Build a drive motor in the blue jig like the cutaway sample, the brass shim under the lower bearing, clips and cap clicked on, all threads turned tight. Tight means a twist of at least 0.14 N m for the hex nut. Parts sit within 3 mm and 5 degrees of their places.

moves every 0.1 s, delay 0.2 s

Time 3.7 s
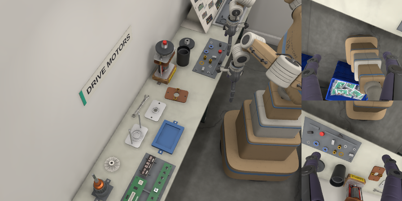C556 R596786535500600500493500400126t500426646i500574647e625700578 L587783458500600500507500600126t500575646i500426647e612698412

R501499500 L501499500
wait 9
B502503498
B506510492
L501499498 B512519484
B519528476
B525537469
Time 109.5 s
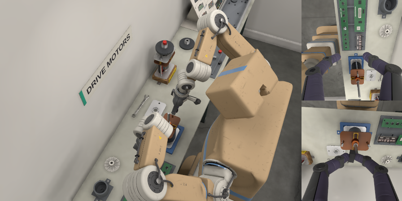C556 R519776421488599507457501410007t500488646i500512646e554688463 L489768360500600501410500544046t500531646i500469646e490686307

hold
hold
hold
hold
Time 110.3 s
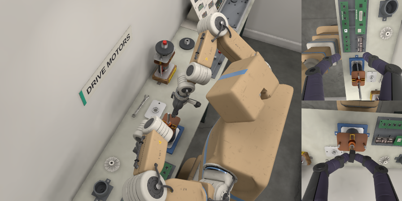C556 R519776420488599506456500410007t500488646i500512646e554688461 L489768360500600500410500544046t500531646i500469646e490686305

R501520500
R500532500
R500539500
R500538501
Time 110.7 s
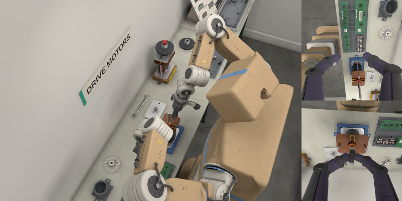C556 R519787420488599506456500410007t500488646i500512646e550693461 L489768360500600500410500544046t500531646i500469646e490686305

R501533501
R502525500
R502516500
R501508500
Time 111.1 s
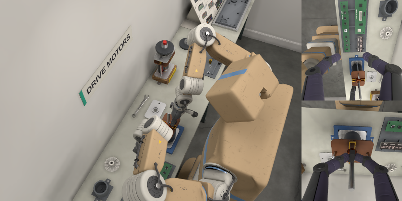C556 R518799421488599506456500410007t500488646i500512646e543702460 L489768360500600500410500544046t500531646i500469646e490686305

Re500500500
hold
R502498501
R502499501499499501500
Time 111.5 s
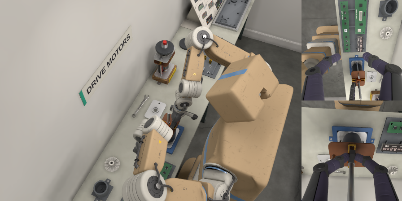C556 R518801420488599506456500410007t500488646i500512646e542703459 L489768360500600500410500544046t500531646i500469646e490686305

R502504502496495502500
R502508502494490502500
R501509503495492501500
R500508501
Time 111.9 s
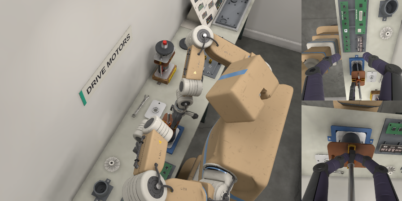C556 R518803421486599501463495407007t500488646i500512646e543705464 L489768360500600500410500544046t500531646i500469646e490686305

R499506501
R499505501
R500505500500500501500
R501505500
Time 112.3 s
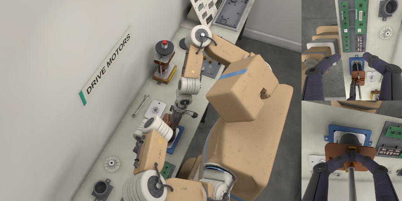C556 R518807421485599498466493406007t500488646i500512646e542708466 L489768360500600500410500544046t500531646i500469646e490686305

hold
hold
hold
R501500500t500504499i500493498
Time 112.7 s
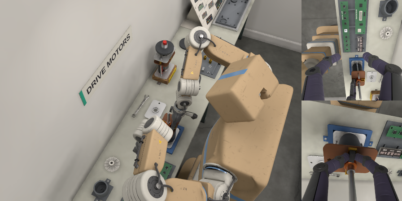C556 R517808421485599498466493406007t500488646i500512646e542709465 L489768360500600500410500544046t500531646i500469646e490686305

Rt500501500i500499500
Rt500498500i500502500
Rt500496500i500504500
Rt500489499i500510499
Rt500483500i500516500
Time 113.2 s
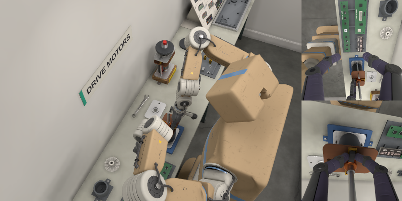C556 R517808421485599498466493406011t500486646i500514647e542710465 L489768360500600500410500544046t500531646i500469646e490686305

Rt500487500i500513500
Rt500493500
hold
hold
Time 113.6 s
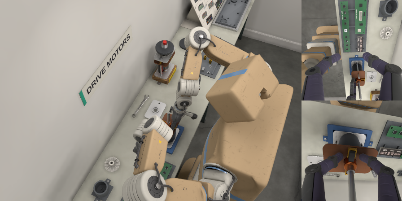C556 R517808421485599498466493406040t500471646i500527647e542710465 L489768360500600500410500544046t500531646i500469646e490686305

R502495501
R502488501
R506485506
R511487515
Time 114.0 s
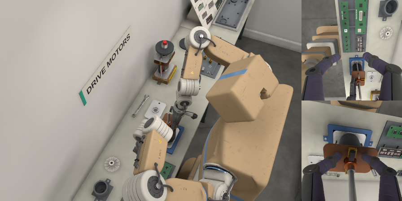C556 R518807421485599498466493406042t500470646i500529647e542708466 L489768360500600500410500544046t500531646i500469646e490686305

R518492529e517491526
R523495542501500500500
R526499552501500499500
R527504558
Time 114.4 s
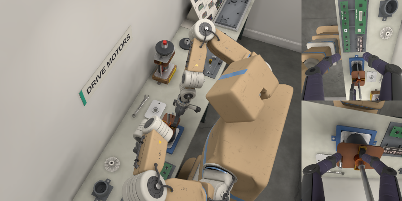C556 R524803432484599499466493406042t500470646i500529647e549704476 L489768360500600500410500544046t500531646i500469646e490686305

R526508561501500499500
R524511561e546514546
R523513561502500499500
R523515561e554527539
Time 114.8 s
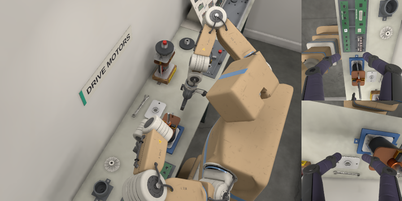C556 R534806457485599499466494406042t500470646i500529647e567709497 L489768360500600500410500544046t500531646i500469646e490686305

R523516561502501500500e558531534
R523516562502501500500e560534527
R523515561503500500500e556532518
R524514559e550524509
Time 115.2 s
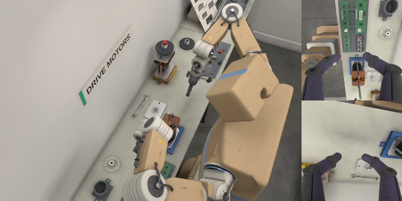C556 R544813482486599500465495406042t500470646i500529647e592721511 L489768360500600500410500544046t500531646i500469646e490686305

R526514560e546521503
R526514558502501500500e539521500
R527515557503501499500e531519499
R528516557
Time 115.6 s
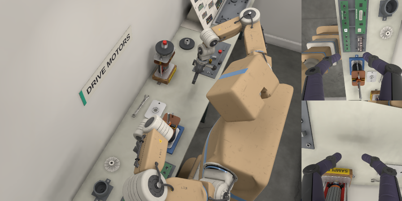C556 R555820507486599502465497406042t500470646i500529647e613731513 L489768360500600500410500544046t500531646i500469646e490686305

R527518553502500500500
R524518546
R519516537
R514513527
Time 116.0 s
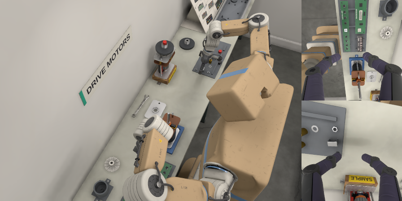C556 R567829532487599503465498406042t500470646i500529647e622736512 L489768360500600500410500544046t500531646i500469646e490686305

R507507515
hold
hold
hold
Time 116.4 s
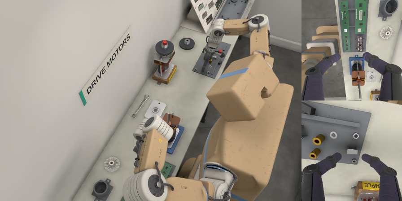C556 R570833537487599504465499406042t500470646i500529647e622737512 L489768360500600500410500544046t500531646i500469646e490686305

R500498499
hold
R499498498
R499498497
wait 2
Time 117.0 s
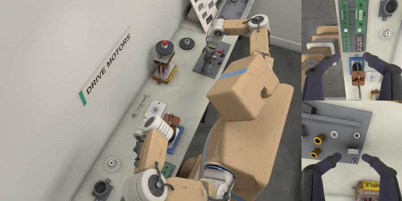C556 R570833537487599504465499406042t500470646i500529647e622737512 L489768360500600500410500544046t500531646i500469646e490686305

R500506498
R500514498501500500500
R500516498
R500512498
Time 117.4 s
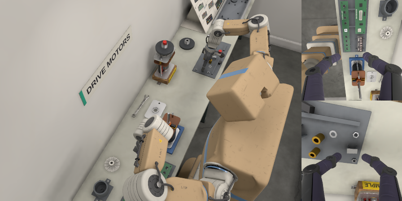C556 R570835537487599504465499406042t500470646i500529647e620738512 L489768360500600500410500544046t500531646i500469646e490686305

R501506498
R501501499
hold
R500498499500501500500
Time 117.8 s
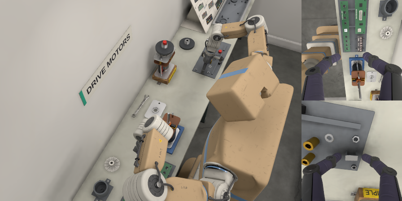C556 R570840537487599505465500406042t500470646i500529647e619739513 L489768360500600500410500544046t500531646i500469646e490686305

hold
hold
Rt500505500i500495500
hold
Rt500505500i500495500
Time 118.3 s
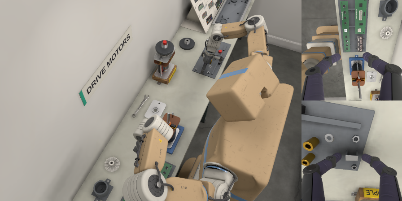C556 R569840537487599505464500407042t500470646i500529647e619739513 L489768360500600500410500544046t500531646i500469646e490686305

Rt500505500i500495500
Rt500505500i500495500
Rt500505500i500495500
Rt500505500i500495500
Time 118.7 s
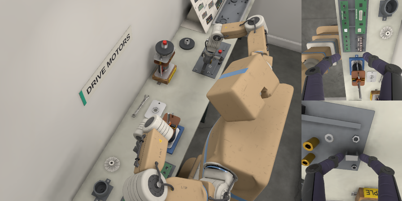C556 R570840537487599505464500407028t500478646i500522647e619739513 L489768360500600500410500544046t500531646i500469646e490686305

Rt500505500i500495500
Rt500513495i500480492
Rt500525487i500462479
Rt500535478i500451463
Ri500452465
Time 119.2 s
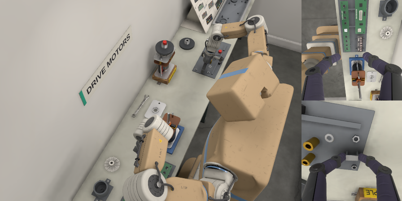C556 R570840537487599505464500407021t500482646i500519647e619739513 L489768360500600500410500544046t500531646i500469646e490686305

R500497498i500450464
R500491498t500533480
R498485496
R491482489
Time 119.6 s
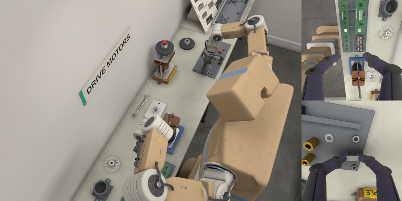C556 R569839537487599505464500407019t500484645i500519646e619738513 L489768360500600500410500544046t500531646i500469646e490686305

R484481480
R478476468
R475472459500501500500
R474470452
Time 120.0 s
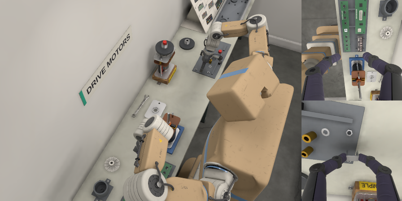C556 R563831529487599505464500407019t500484645i500519646e619737513 L489768360500600500410500544046t500531646i500469646e490686305

R475470447500501500500
R477471444
R478473443499501499500
R479475441499502499500e454478498
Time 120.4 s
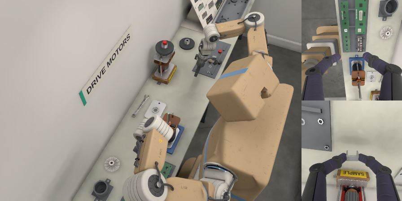C556 R554820511486599506463501407019t500484645i500519646e611733514 L489768360500600500410500544046t500531646i500469646e490686305

R480476440e449469493
R481477439499501500500e445466486
R482478438499501499500e442468480
R482480438499502500500e440467470
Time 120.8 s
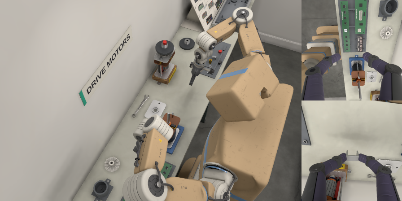C556 R545810488487599507461501408019t500484645i500519646e591721511 L489768360500600500410500544046t500531646i500469646e490686305

R482482436e441466462
R482484438499501499500e446473456
R481485437499501499500e450480452
R480487438e456486450
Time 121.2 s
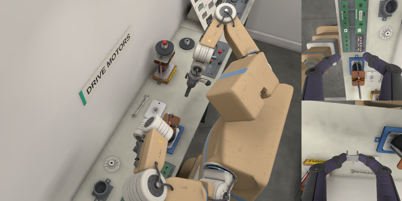C556 R536802459487599507459501409019t500484645i500519646e566708496 L489768360500600500410500544046t500531646i500469646e490686305

R478490438499501500500e461490448
R477493441499501500500
R476495446499501500500
R478498457
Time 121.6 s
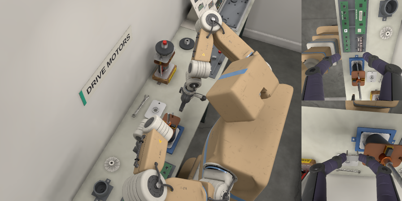C556 R526798434488599507457501410019t500484645i500519646e549703474 L489768360500600500410500544046t500531646i500469646e490686305

R483501470
R490504484499500501500
R496506494
R499505499
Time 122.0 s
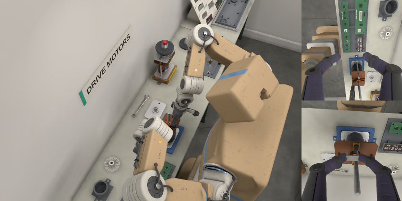C556 R518798421488599507457501410019t500484645i500519646e542705460 L489768360500600500410500544046t500531646i500469646e490686305

hold
hold
hold
hold
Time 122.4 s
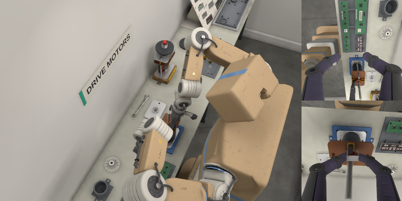C556 R518800420488599506457501410019t500484645i500519646e541706460 L489768360500600500410500544046t500531646i500469646e490686305

R502499501
R503499502
hold
hold
R501499501
